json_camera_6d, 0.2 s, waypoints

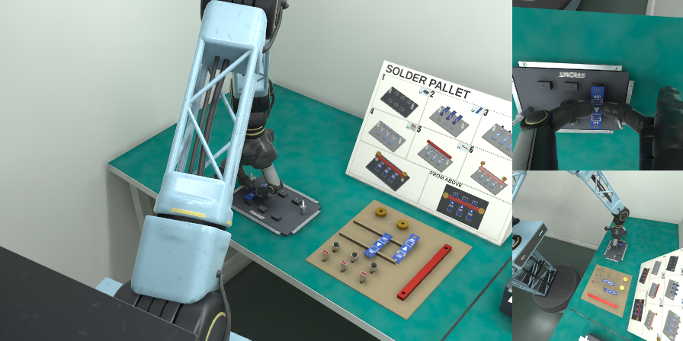R 0 51 1579, 5 79 61, -73 -39 56, 10, tips 0 -18 158, 30 111 168, 0 15 160, -30 111 167. Camera 1022, -6 -79 -61
{"arm": {"position": [0.000, 0.051, 1.579], "rotation": [-0.686, 0.471, -0.554, -0.726, -0.395, 0.564], "gripper": 0.010, "thumb": [0.000, -0.018, 0.158], "index": [0.030, 0.111, 0.168], "middle": [0.000, 0.015, 0.160], "ring": [-0.030, 0.111, 0.167]}}

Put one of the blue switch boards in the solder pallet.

{"arm": {"position": [0.000, 0.054, 1.583], "rotation": [-0.687, 0.471, -0.554, -0.726, -0.395, 0.564], "gripper": 0.000, "thumb": [0.000, -0.016, 0.157], "index": [0.030, 0.117, 0.163], "middle": [0.000, 0.012, 0.159], "ring": [-0.030, 0.110, 0.168]}}
